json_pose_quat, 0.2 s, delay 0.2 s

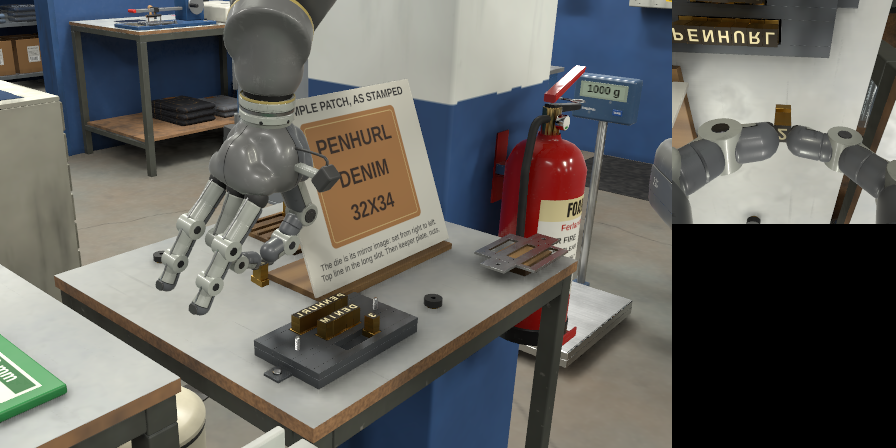R 601 -19 96, 8 -8 -99, 60 80 -1, 4, tips 0 -16 158, 30 109 169, 0 12 160, -30 109 169. Base. Camera 418 760 446, 11 -93 -35, -99 -12 1
{"arm": {"position": [0.601, -0.019, 0.096], "rotation": [0.052, 0.313, 0.948, -0.023], "gripper": 0.004, "thumb": [0.000, -0.016, 0.158], "index": [0.030, 0.109, 0.169], "middle": [0.000, 0.012, 0.160], "ring": [-0.030, 0.109, 0.169]}, "base": [0.000, 0.000, 0.000]}

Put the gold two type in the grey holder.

{"arm": {"position": [0.510, 0.000, 0.099], "rotation": [0.061, 0.309, 0.949, -0.028], "gripper": 0.000, "thumb": [0.000, -0.013, 0.156], "middle": [0.000, 0.008, 0.159], "ring": [-0.030, 0.109, 0.168]}}
